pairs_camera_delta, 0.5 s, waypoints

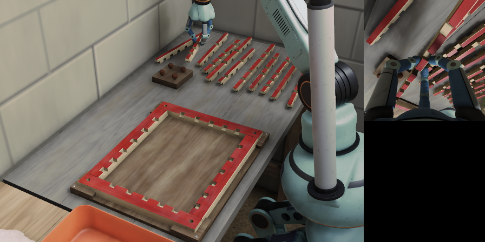R 69 -301 1805, -2 81 59, 97 17 -20, 18, tips 0 -19 147, 15 8 146, -13 8 145. Base. Camera 889, 0 -82 -58

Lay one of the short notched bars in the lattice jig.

position x=-19 y=+75 z=-105 rotation rx=-0.4 ry=-13.9 rz=-9.2 grip=-15 thumb thumb_x=+0 thumb_y=+8 thumb_z=-3 index index_x=-5 index_y=-7 index_z=-3 middle middle_x=+0 middle_y=-4 middle_z=-1 | base forward=+0 left=+0 turn_left=+0.0
